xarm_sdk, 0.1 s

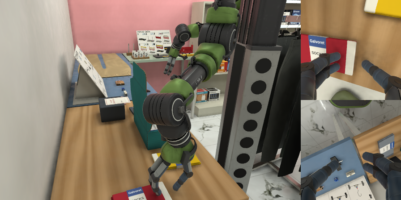R 259 -219 142, 33 26 -91, -9 97 24, 44, tips 0 -31 146, 12 30 147, -12 30 147. L 268 546 31, 22 9 -97, -90 -37 -24, 40, tips 0 29 146, 12 -28 147, -12 -28 147. Base. Camera 291 973 464, 5 -92 -39, -100 -5 0
right.set_servo_cartesian([259.4, -219.2, 142.2, 164.9, 20.0, 179.8])
right.set_gripper_position(297)
right.move_thumb(0.0, -31.2, 145.6)
right.move_index(11.5, 30.0, 146.8)
right.move_middle(-11.5, 30.0, 146.8)
left.set_servo_cartesian([268.1, 545.6, 30.6, -166.2, -0.2, -67.5])
left.set_gripper_position(269)
left.move_thumb(0.0, 29.1, 145.6)
left.move_index(11.5, -27.7, 146.9)
left.move_middle(-11.5, -28.1, 146.6)
base.move(0.0, 0.0, 0.0)

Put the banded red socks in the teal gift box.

right.set_servo_cartesian([259.5, -219.4, 142.2, 164.9, 20.0, 179.8])
right.set_gripper_position(298)
right.move_thumb(0.0, -31.4, 145.7)
right.move_index(11.5, 30.3, 147.0)
right.move_middle(-11.5, 30.3, 147.0)
left.set_servo_cartesian([281.2, 550.9, 24.0, -166.1, -0.1, -67.5])
left.set_gripper_position(268)
left.move_index(11.5, -27.8, 146.8)
left.move_middle(-11.5, -28.2, 146.6)
